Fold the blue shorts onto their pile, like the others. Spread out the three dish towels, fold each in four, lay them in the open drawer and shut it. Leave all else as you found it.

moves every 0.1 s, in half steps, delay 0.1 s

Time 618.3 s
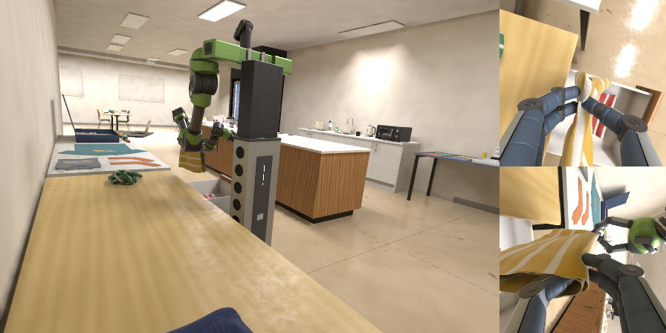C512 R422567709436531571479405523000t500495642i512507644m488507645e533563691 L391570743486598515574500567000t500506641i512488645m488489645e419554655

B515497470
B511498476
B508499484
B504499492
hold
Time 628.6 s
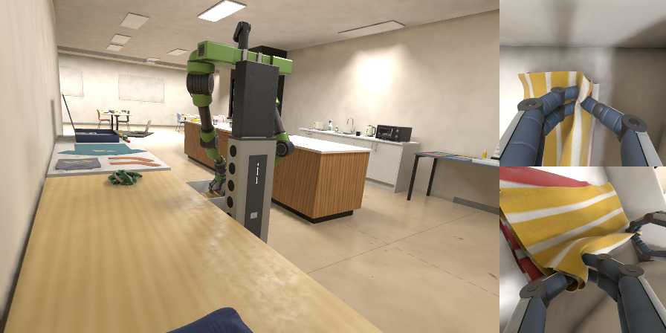C512 R469656714438567540484439578000t500495642i512507644m488507645e557554667 L442657752452588499574541553000t500505641i512488646m488489645e443550675

L506504503
hold
hold
hold
R506500503 L506500503
R512502505t500516491i500486494m500485493 L512502505
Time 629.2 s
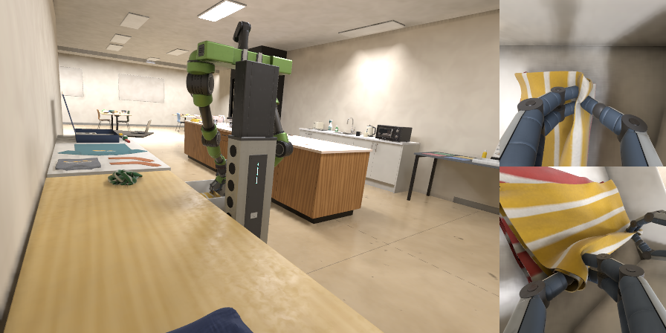C512 R470657715438567540484439578000t500495642i512507644m488507645e555554666 L443658752451587499574542553000t500505641i512488646m488489645e444547678

R513502507t500513493i500489495m500488494 L513500507
R512502505t500511494i500491496m500489495 L510498504t500483491i500519491m500518492
Rt500507497i500494498m500493497 Lt500489495i500514494m500514495
R503498500t500496502i500503501m500502500 L503496500t500502501i500503498m500503499
R501496499t500489503i500509502m500508501 L500496500t500511504i500496501m500495501
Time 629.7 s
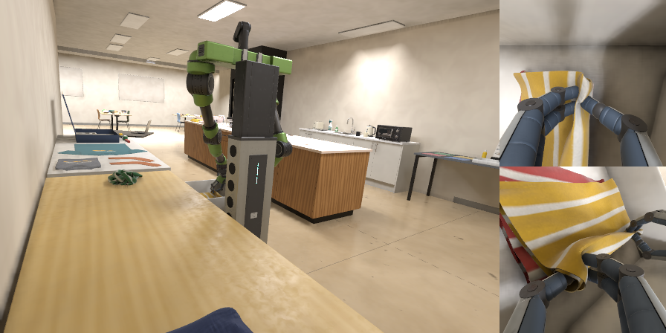C512 R472657716438567540484439578000t500495642i512507644m488507645e553554663 L445658753451587499574542553000t500506641i512488646m488489645e446545681

Rt500488504m500509502 L500494500t500514504i500494501m500493501
R500496497t500487502i500510501m500511501 Lt500516503i500490501m500490501
R501496496499498499500t500494501i500505501m500506501 L500494497t500507502i500494501m500495501
R502496491493496493500t500494500i500506500m500506500 L500490497t500506500i500493500m500494500
R505498486488492486500i500505500m500504500 L500488497m500495500
